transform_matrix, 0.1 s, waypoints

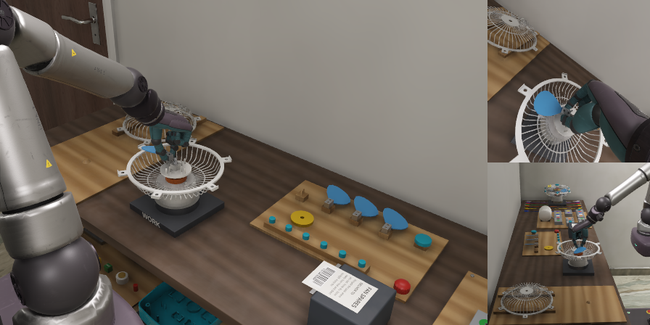R 490 234 146, 1 4 -100, 100 -3 1, 2, tips 15 34 124, 16 58 125, 7 45 63, -10 43 56, -22 42 51. Base. Camera -205 -542 751, 67 53 -52, 64 -77 3
matrix: 0.026 1.000 0.013 0.490 0.999 -0.027 0.042 0.234 0.043 0.012 -0.999 0.146; gripper: 0.002; thumb: 0.015 0.034 0.124; index: 0.016 0.058 0.125; middle: 0.007 0.045 0.063; ring: -0.010 0.043 0.056; little: -0.022 0.042 0.051
base: 0.000 0.000 0.000

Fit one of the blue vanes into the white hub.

matrix: 0.029 0.999 0.013 0.492 0.999 -0.029 0.042 0.234 0.043 0.012 -0.999 0.136; gripper: 0.000; thumb: 0.016 0.047 0.120; index: 0.018 0.046 0.121; ring: -0.010 0.044 0.055; little: -0.021 0.042 0.051
